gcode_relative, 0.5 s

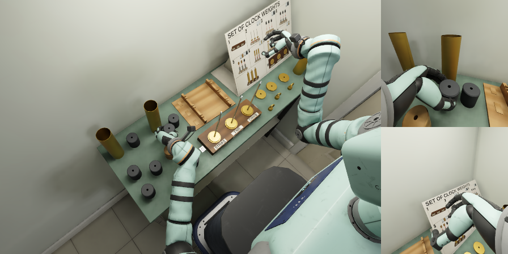R 469 -351 322, 63 44 -64, 57 -82 0, 39, tips 13 4 96, 13 74 97, 5 36 62. L 524 38 82, 44 -55 -71, -77 -63 1, 38, tips 10 -15 104, 20 -65 105, 5 -66 105. Base. Camera 186 235 866, 34 -31 -89, -65 -76 2

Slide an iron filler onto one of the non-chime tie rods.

T1 G91 G1 X0.0 Y0.0 Z0.0 A0.0 B0.0 C0.0 S38.6
T2 G91 G1 X-44.1 Y-42.3 Z97.3 A-0.3 B2.1 C-3.1 S23.3
